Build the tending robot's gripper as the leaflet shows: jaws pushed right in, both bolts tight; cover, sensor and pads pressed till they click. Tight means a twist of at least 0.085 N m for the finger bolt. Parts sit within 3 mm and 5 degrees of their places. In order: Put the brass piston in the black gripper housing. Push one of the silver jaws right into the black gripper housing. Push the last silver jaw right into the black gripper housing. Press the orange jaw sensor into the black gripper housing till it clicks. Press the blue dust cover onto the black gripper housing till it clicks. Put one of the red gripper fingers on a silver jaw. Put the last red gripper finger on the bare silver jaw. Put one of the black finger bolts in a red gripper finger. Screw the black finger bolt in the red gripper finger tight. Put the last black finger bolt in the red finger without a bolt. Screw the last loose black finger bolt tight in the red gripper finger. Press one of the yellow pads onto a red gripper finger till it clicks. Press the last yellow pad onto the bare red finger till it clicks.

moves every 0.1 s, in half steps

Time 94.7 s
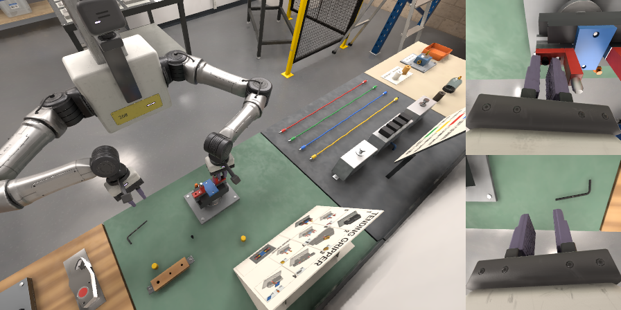C554 R418677328523595477430500428029e332632306 L487689360500600500413500451013e525648433

L496500498500456500500
hold
L500500500500496500500
L500500500
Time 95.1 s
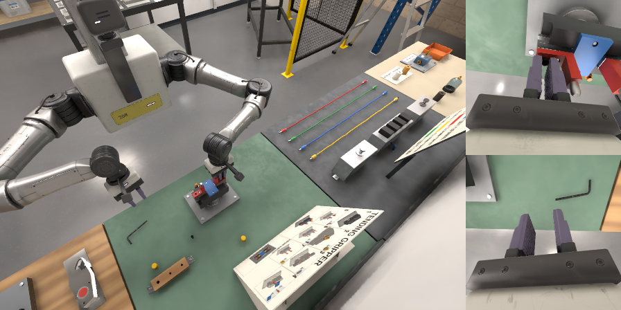C554 R418677328523595477430500428029e332632306 L487689360500600500419500441009e525648433

hold
hold
hold
L505500503500550500500
L510500503500598500500
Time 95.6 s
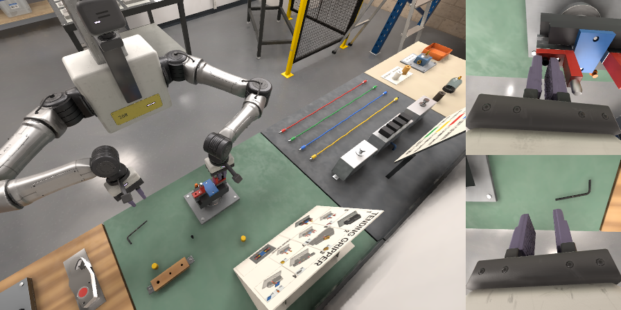C554 R418677328523595477430500428029e332632306 L487689360500600500413500451009e525648433

L512500502500622500500
L513500500500622500500
L513500498500624500500
L512500495500624500500
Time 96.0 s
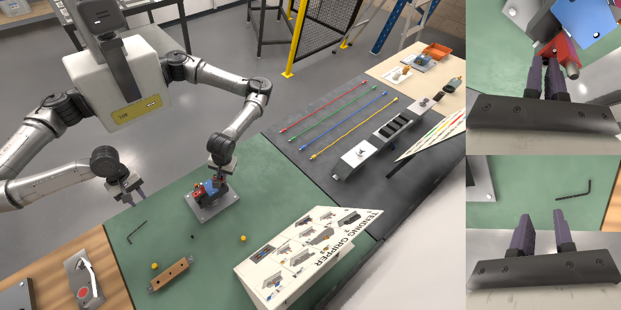C554 R418677328523595477430500428029e332632306 L490690360500600500410500544009e526647434

L511500492500626500500e501486498
L510500489500626500500
L506500488500624500500
L505500487500622500500
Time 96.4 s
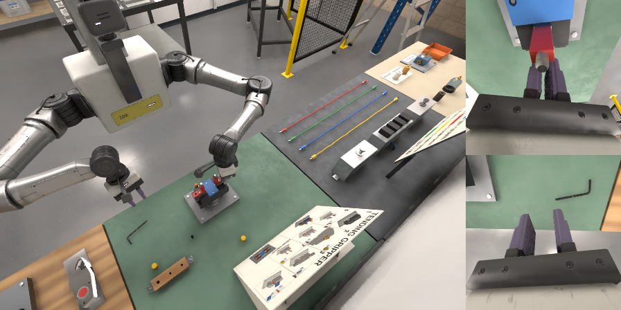C554 R418677328523595477430500428029e332633306 L492690359500600501477499597009e525645433

L500500487498624499500
L498500486498624499500
L496500487500624500500
L495500488500616500514
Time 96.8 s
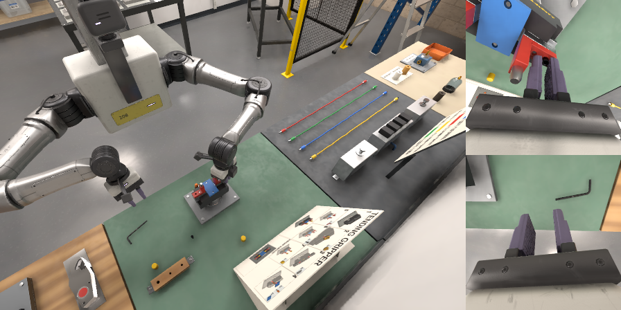C554 R418677328523595477430500428029e332633306 L491690356500600501560499580009e524645431

L495500493500582500504
hold
L504500502498466499500
L506500505498410499500e504496509
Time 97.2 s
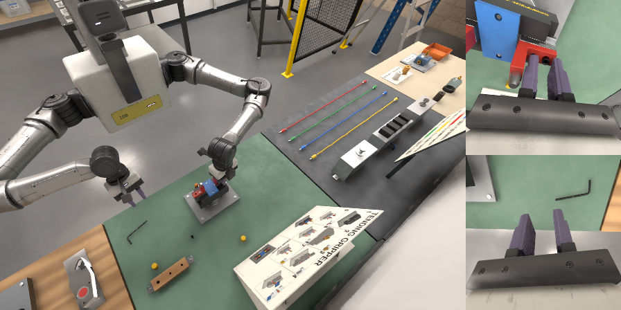C554 R418677328523595477430500428029e332633306 L491690356500600500566500575013e524645430

L508500511500382500500
L505500512500376500500
L502500514500376500500
L497500514500376500500
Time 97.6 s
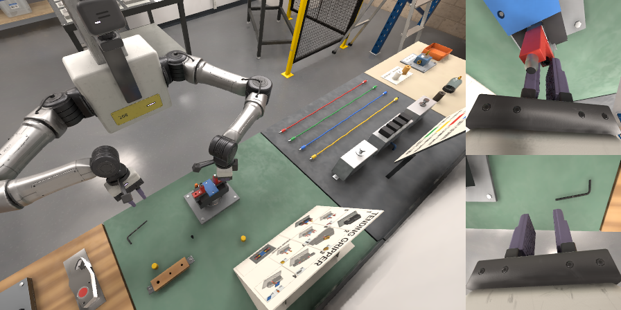C554 R418677328523595477430500428029e332632306 L492689358500600500485500599013e525645432

L495500513500376500500
L494500511500376500500
L491500509500376500500
L489500508500376500500e501502503
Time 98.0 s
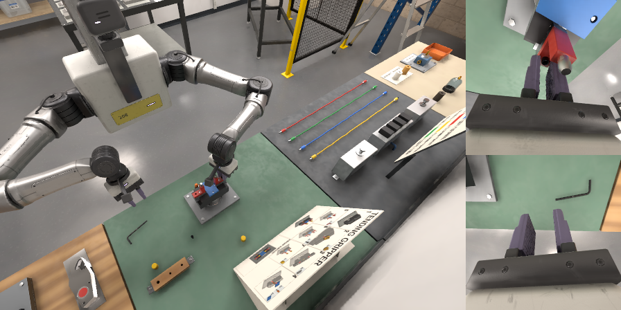C554 R418677328523595477430500428029e332632306 L490690360500600500414500551013e526647434

L488500505500376500500e500500500
L488500501500376500500e499500497
L488500498500376500500
L486500497500384500487
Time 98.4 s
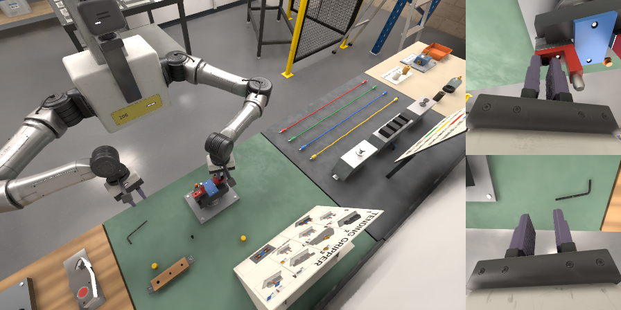C554 R418677328523595477430500428029e332632306 L488689361500600500406500467013e525647433

L490498497500418500500
L496500498
L506500501500534500500
L512500504500590500500
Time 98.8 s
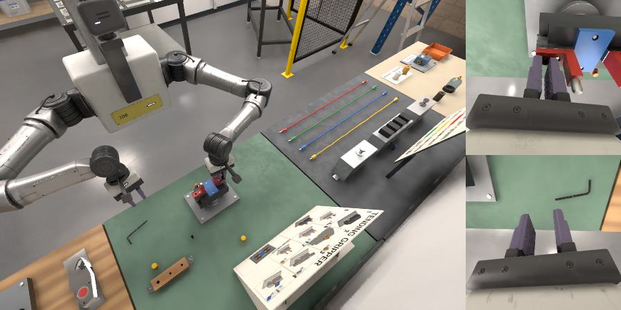C554 R418677328523595477430500428029e332632306 L487689360500600500412500452009e525648433

L514500503500618500500
L513500500500624500500
L515500497498624499500
L514500494498624499500
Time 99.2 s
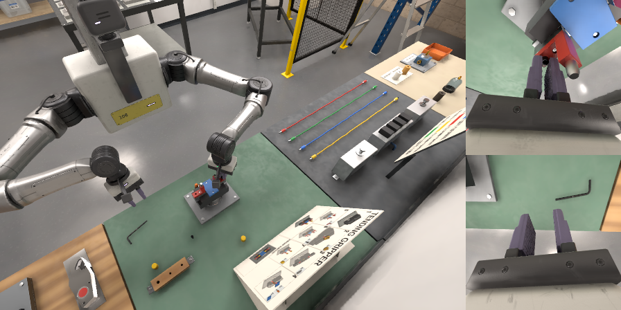C554 R418677328523595477430500428029e332632306 L490689361500600500411500545009e526647434

L511500492500624500500e498488495
L510500489500624500500
L506500488498624499500
L505500487498622499500
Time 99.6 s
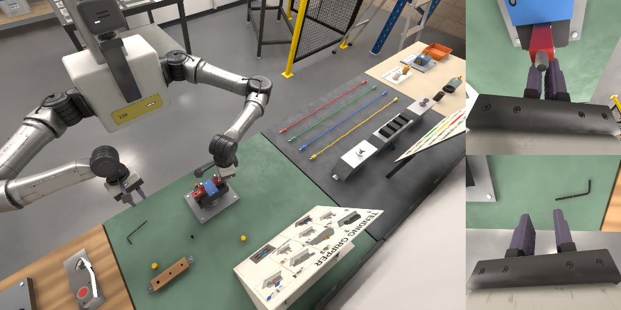C554 R418677328523595477430500428029e332632306 L492690358500600500477500597009e525646433

L502500488500622500500
L498500486500624500500
L496500487500624500500
L494500490498618499515
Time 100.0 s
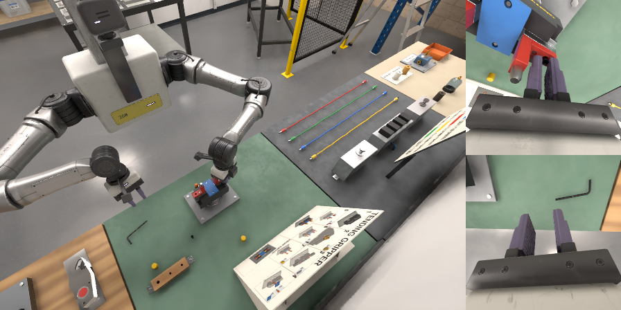C554 R418677328523595477430500428029e332632306 L491690356500600501560500580009e524645431

L495500493498582499505
L497500496500542500500
L499500497500514500500
hold
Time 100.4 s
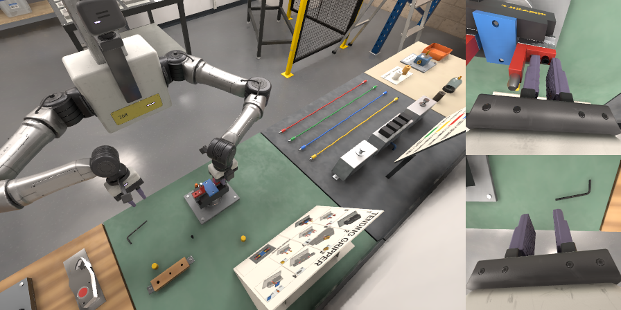C554 R418677328523595477430500428029e332632306 L491690355500600500580500560014e524645430

hold
hold
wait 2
L504500505500450500500
L507500508500400500500e504498509
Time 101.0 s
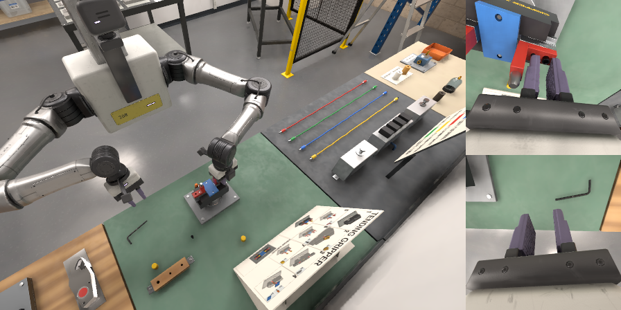C554 R418677328523595477430500428029e332632306 L491690356500600500565500576014e524645430

L507500513500376500500e508496515
L504500513500374500500
L502500514500374500500
L498498512500374500500
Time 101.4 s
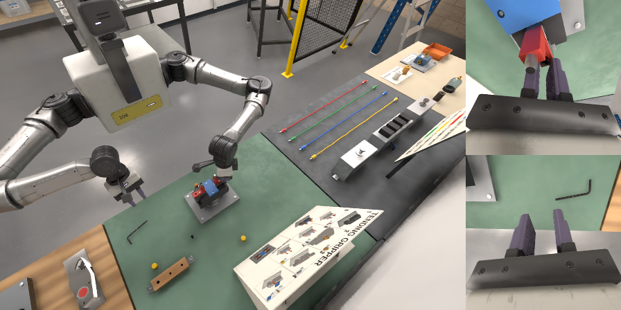C554 R418677328523595477430500428029e332632306 L492689358500600500482500598014e525645433

L496500512500374500500
L494502511500374500500
L491500509500372500500
L487500507500372500500
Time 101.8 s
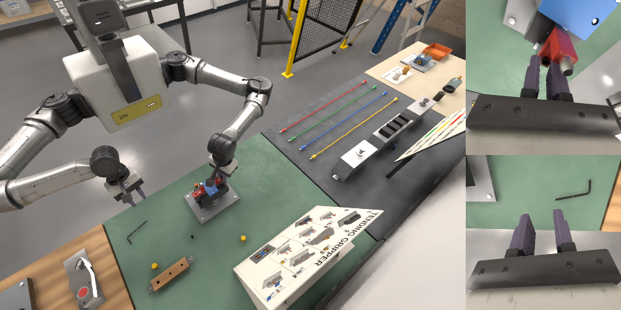C554 R418677328523595477430500428029e332632306 L491690360500600500418500557014e526647434

L487500504500374500500e500500500
L487500502500382500487
L493500501500422500500
L496500500500468500500
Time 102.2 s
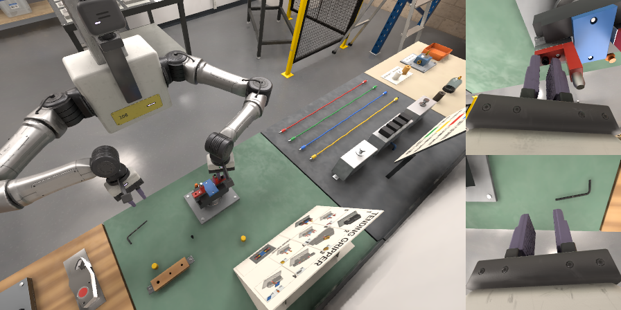C554 R418677328523595477430500428029e332632306 L488690361500600500402500482014e525647434

L500500500
hold
hold
L503500499500508500500
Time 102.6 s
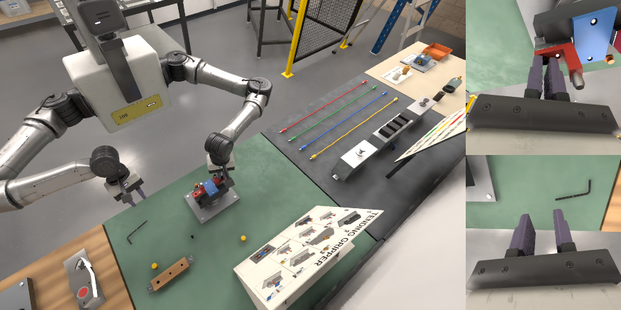C554 R418677328523595477430500428029e332632306 L488690361500600500402500482008e525647434

L505500498500548500500
L510500498500592500500
L513500498498616499500
L512500495498622499500
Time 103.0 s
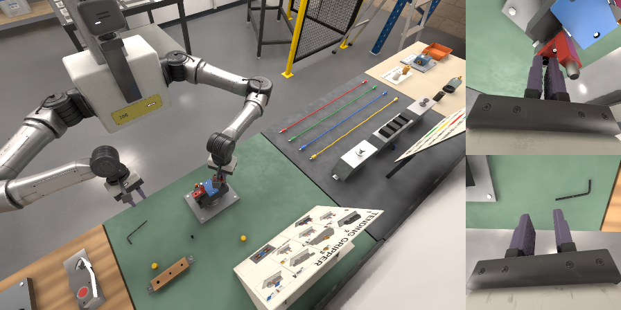C554 R418677328523595477430500428029e332632306 L490690361500600500410500544008e526647434

L511500492500622500500
L510500489500622500500
L506500488500622500500
L505500487500624500500e497486492
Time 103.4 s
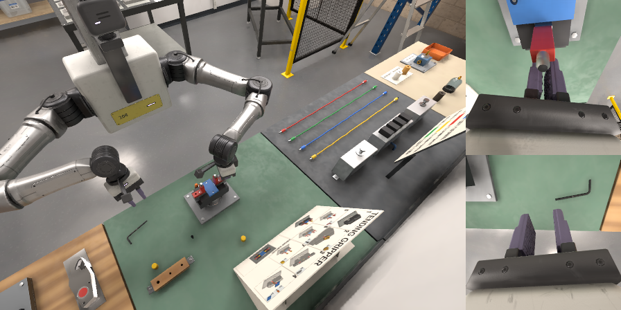C554 R418677328523595477430500428029e332632306 L492690359500600500475500597008e525646433

L500500487500624500500e497488492
L498500487500616500500
L497500492500576500500
hold
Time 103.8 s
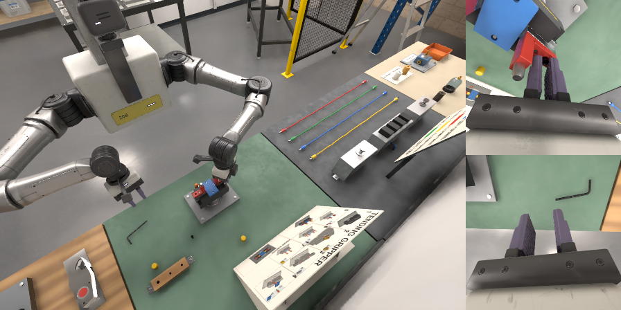C554 R418677328523595477430500428029e332632306 L492690357500600500539500592009e525645431

hold
hold
L499500497500530500500
L497500494500560500500
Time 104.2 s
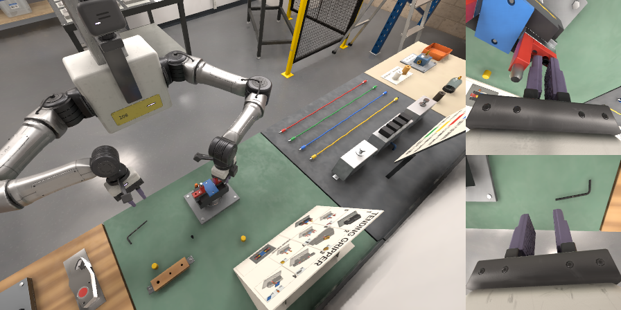C554 R418677328523595477430500428029e332632306 L492690356500600500551500586009e525645431

L495500493500574500500
L494500495500568500500
L497500496500544500500
L499500497500518500500
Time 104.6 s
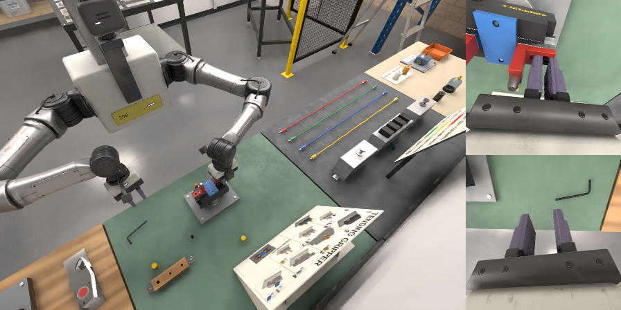C554 R418677328523595477430500428029e332632306 L491690355500600500580500560008e524645430

hold
hold
L500500500500500500514
L500500500500500500505
hold
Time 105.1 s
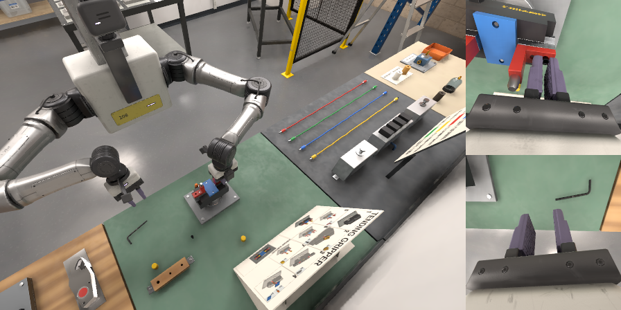C554 R418677328523595477430500428029e332632306 L491690355500600500581500559009e524645430

hold
hold
hold
hold
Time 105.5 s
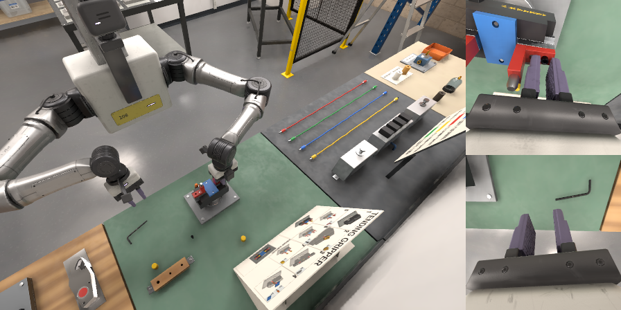C554 R418677328523595477430500428029e332632306 L491690355500600500580500559013e524645430

hold
hold
R525514486504472505500 L500470500
R550528474507446508500 L502442501500498500500
R565536466508432511500 L512422502497486501500
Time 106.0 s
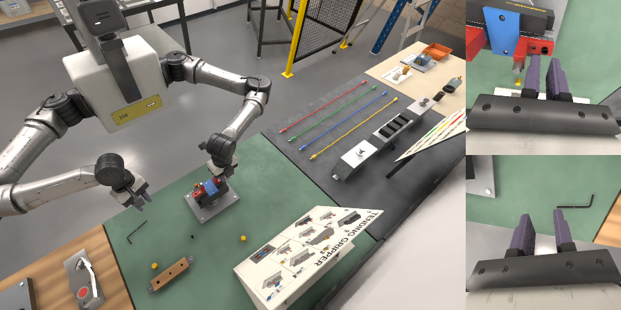C554 R423680325524596484445500417029e335634306 L491684355500600500580500560013e524642430

R565536466505430512500e550510495 L523426508495472504500
R562538467504430513500 L540448514493456505500
R562536467502430513500 L555474520488444505525
R561536466502430514500 L565494523486436506500
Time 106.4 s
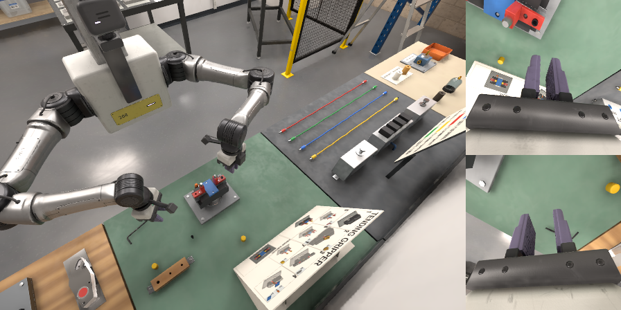C554 R436687319519598498491500400029e347637305 L498673358498600494560506580013e527638437

R561536466500430513500 L568498525487434504500
R561536466498430512500 L569502523487436502500
R560536464496430512500 L568500522486436502500
R560540464494430512500 L568500522485436499500e513498557
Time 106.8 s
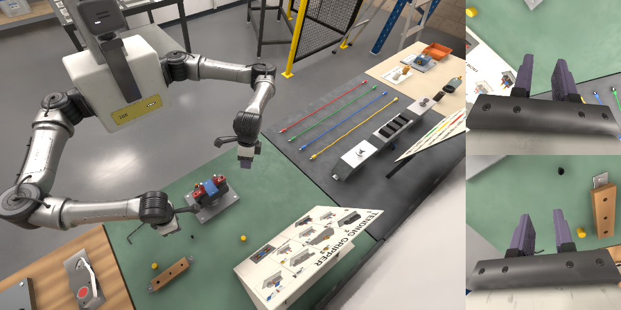C554 R450696311508600505545501411029e363641307 L514673363502598482512517598033e530639449

R557546464492432511500 L569500523486436497500
R547556470491436509500 L571502524486436497500
R534558477492446507500 L571502524487436495500
R518540487494466503500 L570500525488434494500
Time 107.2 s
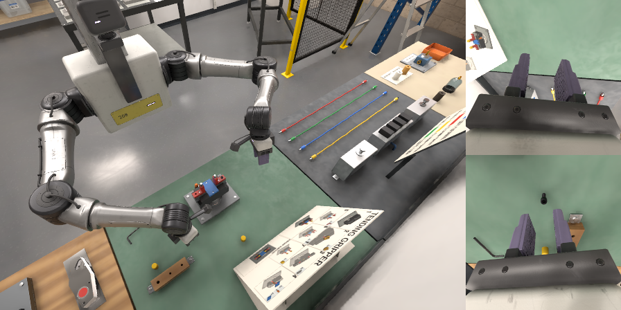C554 R459706306500600501577501436029e378646311 L528673369514596477469527591038e532639459

L564500524489440492500
L542500515492462494500
hold
hold
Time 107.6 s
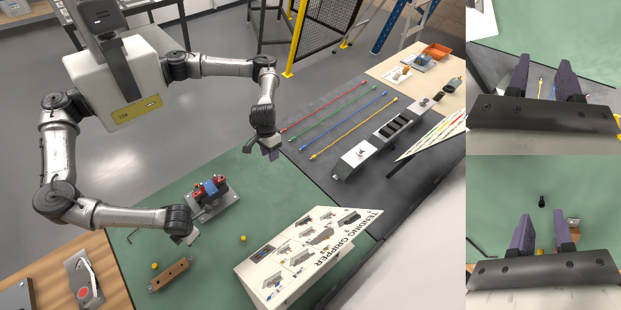C554 R459707305500600500579500438029e379647312 L535673371523595477450532581038e532639463

L498500499500500500500
hold
L500500500
R500502500
R500516500
R500532500
R499538502
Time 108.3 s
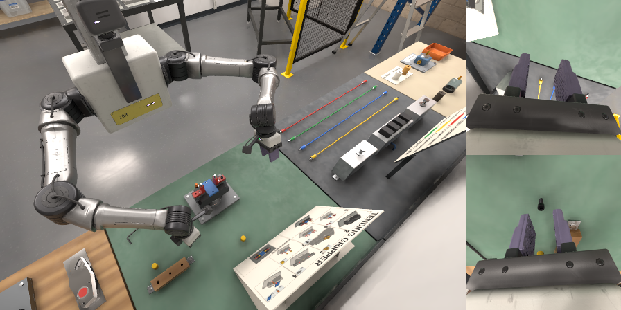C554 R460710305500600500579500438029e380648312 L535673371523595477450532580038e532639463

R499534502
R500520500
hold
hold
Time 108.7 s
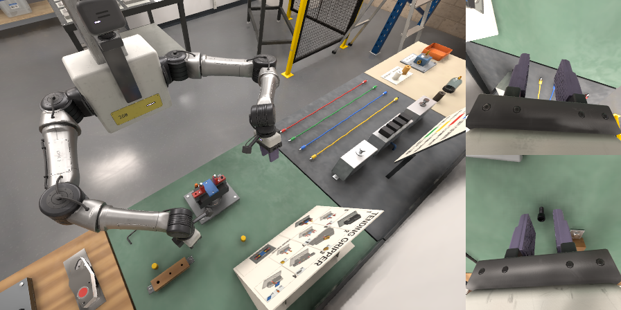C554 R460715305500600500579500438029e380651313 L535673371523595477450532580038e532639463

R498500499500500500472
hold
hold
hold
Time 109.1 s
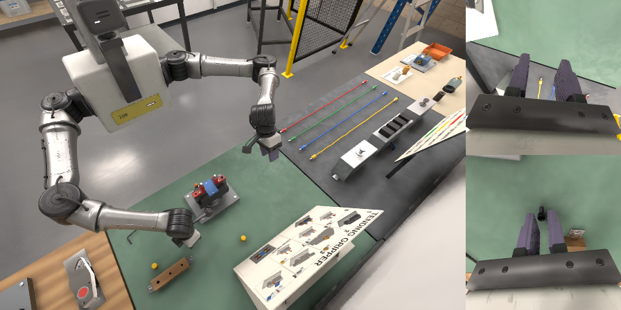C554 R459715305500600500579500438015e380651313 L535673371523595477450532580038e532639463

hold
hold
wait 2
R502464505500484500500
R503426511500466500500
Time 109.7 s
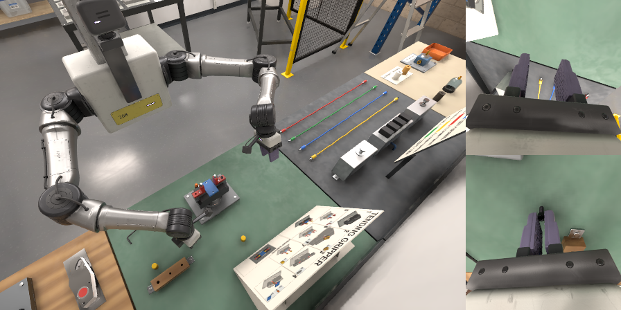C554 R459715305500600500579500439008e380650312 L535673371523595477450532580038e532639463

R507402522500450500500
R508404536499440502500
R512412551499434502500
R515422562500434500500
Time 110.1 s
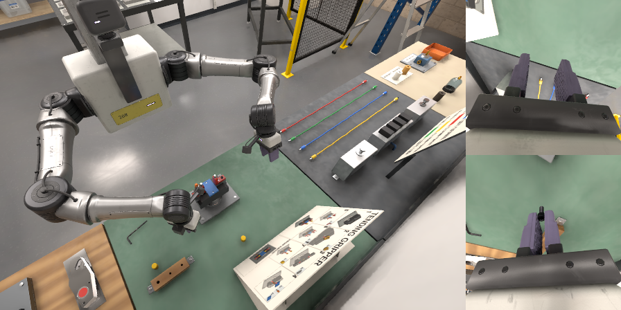C554 R461693312500600499597500477008e379639312 L535673371523595477450532580038e532639463

R516434565502434501500
R517442567502432501500
R516446569500432500500
R516452569500434500500e525468513
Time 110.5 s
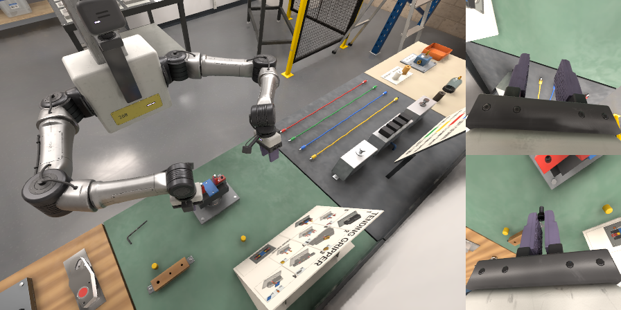C554 R464681326500600500597500525008e383633313 L535673371523595477450532580038e532639463

R514474564500438500500
R513500552500446500500
R507528533502468501500
R502542513
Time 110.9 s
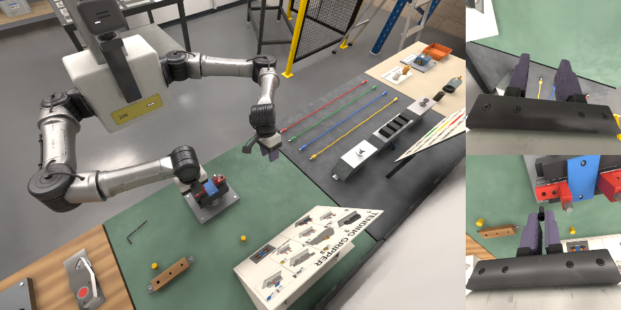C554 R466678336500600500582500557008e387631316 L535673371523595477450532580038e532639463

R500532500
R501512498
hold
hold
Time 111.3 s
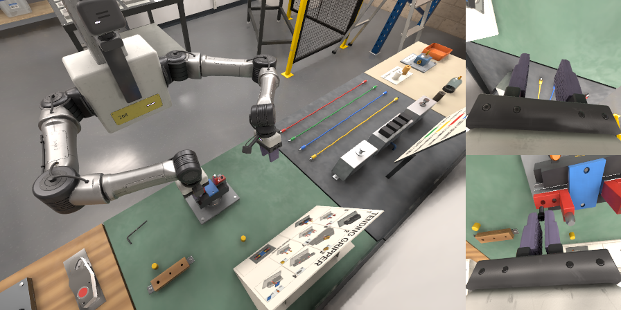C554 R466683337500600500581500558008e387634316 L535673371523595477450532580038e532639463

R501508503
R501514503
R501518503
R502516501
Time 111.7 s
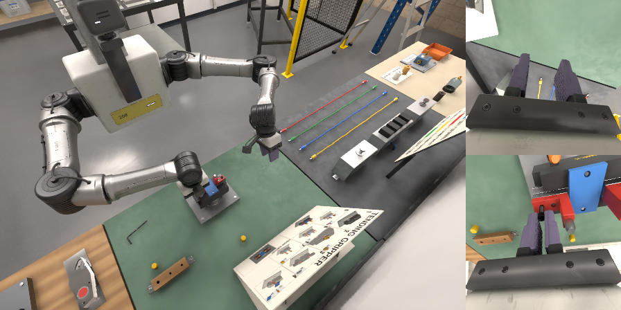C554 R466686338500600500581500558008e388635316 L535673371523595477450532580038e532639463

hold
R500504500
hold
hold
R500504500
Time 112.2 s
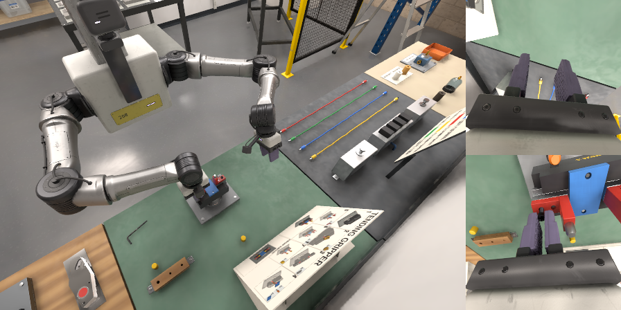C554 R466687338500600500581500558008e388636316 L535673371523595477450532580038e532639463

R500510500
R500514500
R500512500
hold
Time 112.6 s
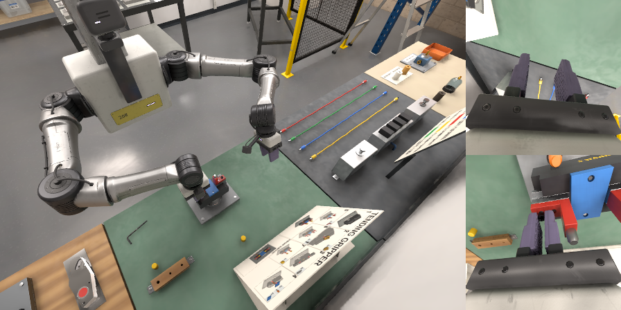C554 R466689338500600500581500558008e388637316 L535673371523595477450532580038e532639463

R500502500
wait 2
R496502498498548499500
R490502497500596500500
R488502498500622500500
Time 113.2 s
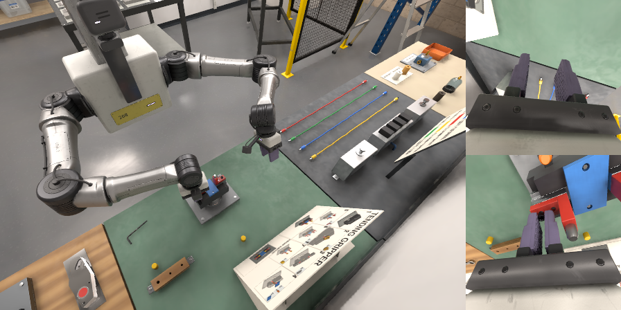C554 R466689337500600500595500530008e387637315 L535673371523595477450532580038e532639463

R487502500500624500500
R487502504500624500500e493494496
R488502505500624500500e495492497
R491502509500624500500e496494498
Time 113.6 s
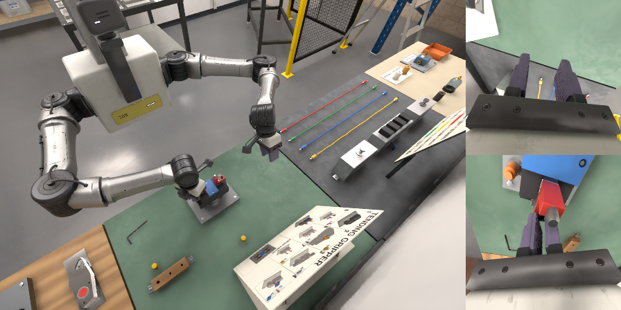C554 R463689337500600500584500446008e385636314 L535673371523595477450532580038e532639463

R492502511500624500500e498496499
R495502513500624500500e500498500
R498502512500624500500e504494502
R500502513500624500500
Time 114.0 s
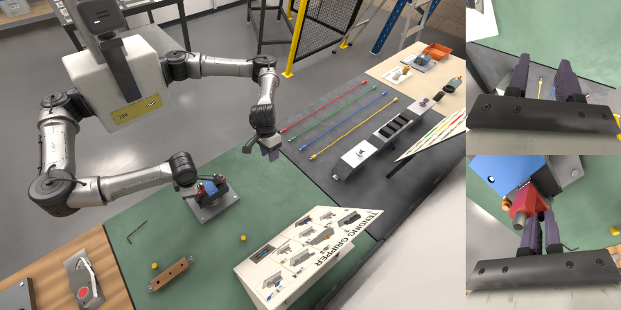C554 R461689340500600500512500401008e384635314 L535673371523595477450532580038e532639463

R502502513500624500500
R507502513500624500500
R508502511500618500514
R506502505500580500505
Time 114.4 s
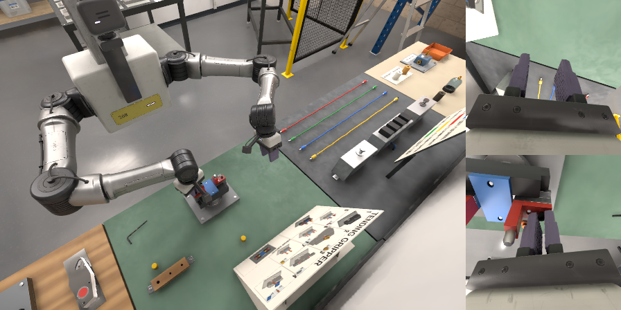C554 R462689342500600500433500426008e386634315 L535673371523595477450532580038e532639463

hold
R497502496500466500500
R495502493500410500500
R495500488500382500500
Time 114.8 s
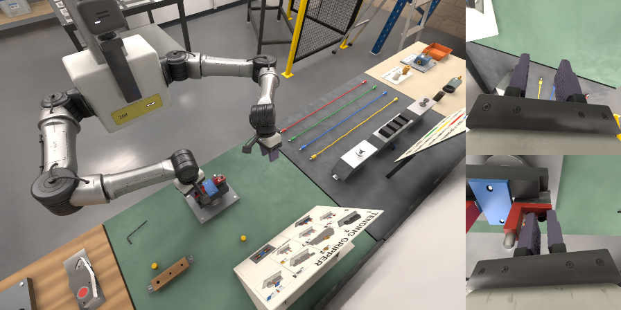C554 R462690342500600500443500418013e386635315 L535673371523595477450532580038e532639463

R496498487500376500500
R498498486500376500500
R500500487500376500500
R504500488500376500500
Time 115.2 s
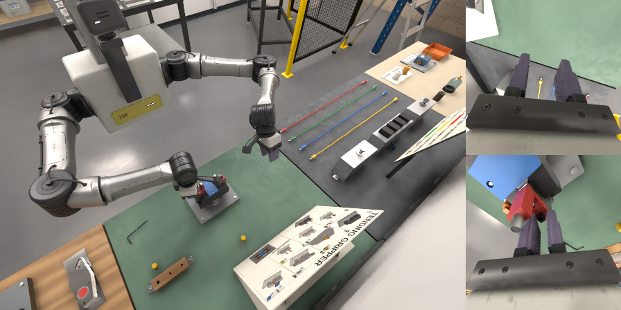C554 R462690339500600500526500403013e384636314 L535673371523595477450532580038e532639463

R506500489500376500500e502498501
R509500491500374500500e505496503
R511500492500376500500
R513500496500376500500
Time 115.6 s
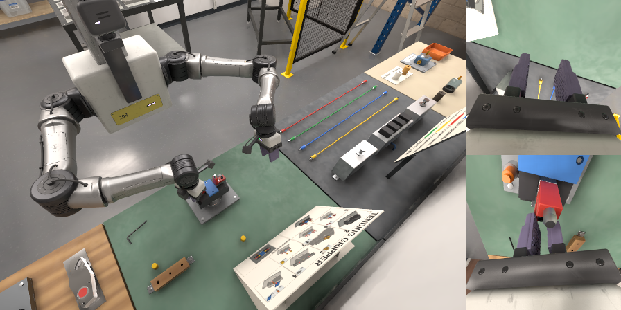C554 R463690337500600500591500459013e385636314 L535673371523595477450532580038e532640463

R513498498500376500500
R513500500500374500500
R512500502500382500487
R509500505500418500500
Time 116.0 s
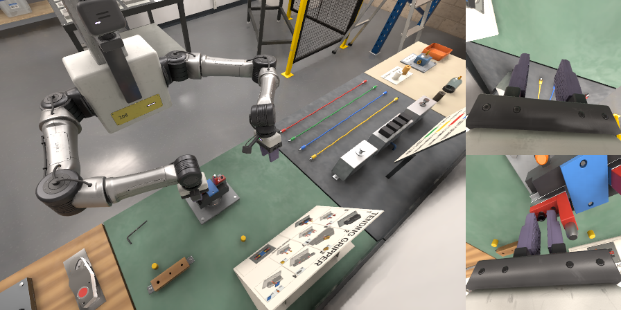C554 R466690337500600500594500533013e387637315 L535673371523595477450532580038e532640463

R503500504500466500500
R496500498500534500500
R490500497500590500500
R488500498500618500500
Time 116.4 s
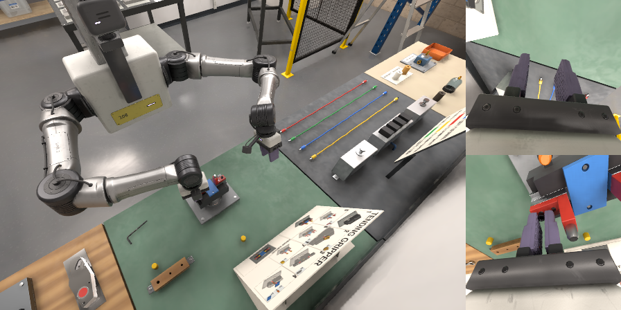C554 R466690337500600500595500530008e387637315 L535673371523595477450532580038e532640463

R487500500500624500500e491492495
R487500502500624500500e493492496
R488500505500624500500e495494497
R490500506500624500500e496498498
